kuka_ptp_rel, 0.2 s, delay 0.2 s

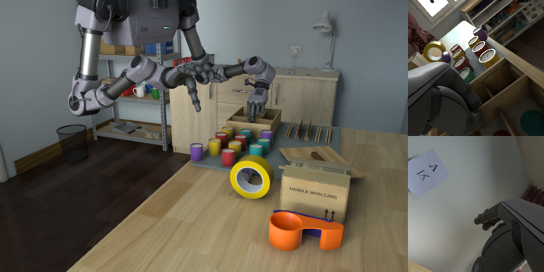R joints -17 9 140 146 36 -149, 475 -245 296, 80 -29 -53, 53 -7 84, 96, tips 15 -12 123, 26 105 124, 5 106 125, -16 106 122, -40 102 103. L joints -3 25 112 65 -91 -64, 377 252 69, 0 -9 -100, -18 98 -9, 0, tips 15 -41 124, 21 -53 125, 5 -53 125, -12 -43 56, -28 -40 50. Torso joints 459. Base. Camera 979 -981 496, -54 77 -35, 82 57 -2

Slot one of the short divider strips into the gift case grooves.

L: PTP_REL {A1 0.05, A2 -0.24, A3 -0.55, A4 -0.15, A5 -0.04, A6 -0.69}
